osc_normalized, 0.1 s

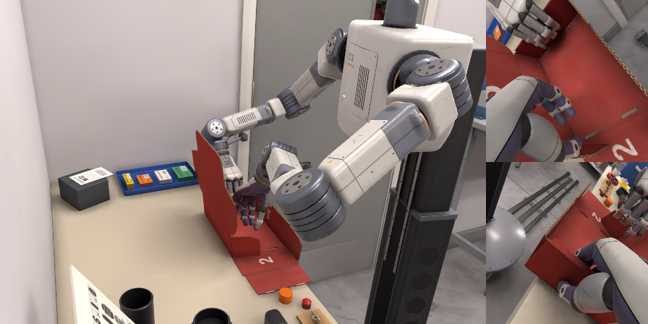R 378 -251 35, -3 7 -100, -33 94 7, 4, tips 17 50 121, 20 69 125, 4 69 123, -12 67 121, -27 88 110. L 361 -16 87, 15 29 -95, -28 93 24, 25, tips 14 -26 124, 22 -67 124, 4 -65 125, -13 -106 122, -28 -104 102. Base. Camera 581 951 710, -17 -90 -41, -98 17 4

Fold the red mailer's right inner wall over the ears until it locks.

[0.000, 0.000, 0.000, 0.000, 0.000, 0.000, 1.00, 0.000, 0.000, 0.000, 0.000, 0.000, 0.000, 0.000, 0.000, 0.000, 0.000, 0.000, 0.000, 0.000, 0.000, 0.000, -0.018, -0.109, -0.036, -0.069, 0.044, -0.010, 0.52, 0.000, 0.000, 0.000, 0.000, 0.000, 0.000, 0.000, 0.000, 0.000, 0.002, 0.012, -0.001, 0.000, 0.012, 0.008, 0.000, 0.000, 0.000]
